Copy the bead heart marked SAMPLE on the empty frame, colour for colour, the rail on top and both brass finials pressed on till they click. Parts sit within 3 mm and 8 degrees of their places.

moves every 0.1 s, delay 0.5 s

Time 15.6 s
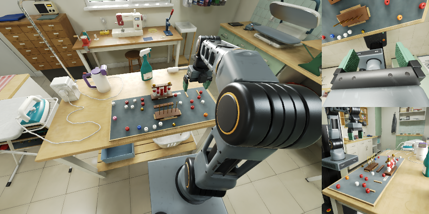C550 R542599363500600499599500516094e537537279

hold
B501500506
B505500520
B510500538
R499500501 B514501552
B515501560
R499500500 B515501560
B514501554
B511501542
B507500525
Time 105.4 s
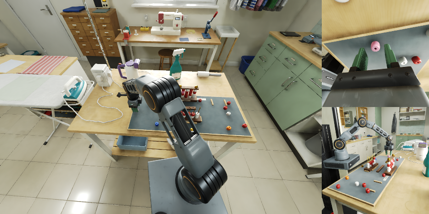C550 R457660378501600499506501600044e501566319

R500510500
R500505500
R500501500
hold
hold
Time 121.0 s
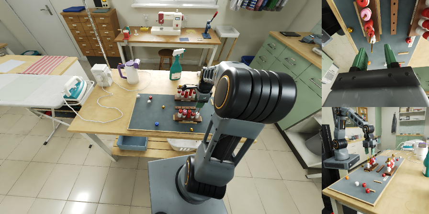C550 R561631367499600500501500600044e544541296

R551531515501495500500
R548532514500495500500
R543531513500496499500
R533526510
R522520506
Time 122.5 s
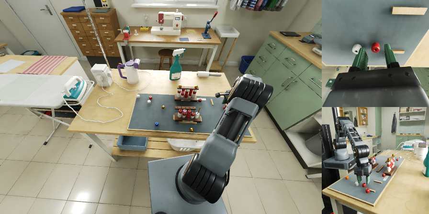C550 R615660384500600499486501599044e573569322

R500510500
hold
hold
R500500500
hold
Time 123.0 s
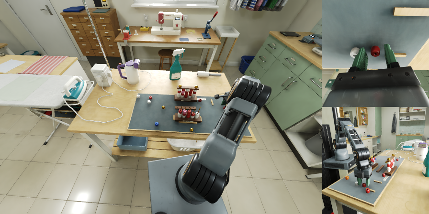C550 R615664384500600499486501599044e573571323

R500500500500500500460
R500500500500500500460
R500500500500500500460
hold
R500500500500500500464
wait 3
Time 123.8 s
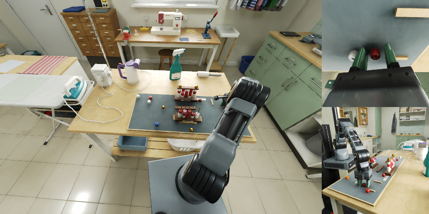C550 R615666384500600499486501599041e574572324

R499497499
R495485498
R489471496
R474464492500502500500
R460463487500504500500
R453466484500505500500
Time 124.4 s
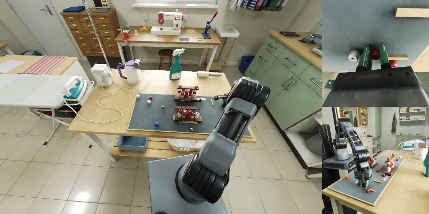C550 R615666384500600499486501599022e574572323

R450469483500506501500
R449472483499506501500
R447475483499505501500
R446477483500505501500
R446479482500506501500
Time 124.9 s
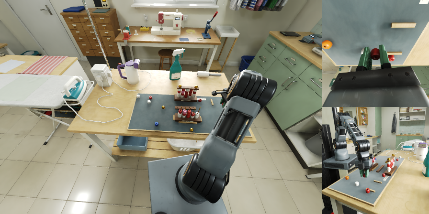C550 R604651380500600500489500599022e565559316

R447484482499506501500
R450489484499505500500
R460497487
R473504491
R486507496
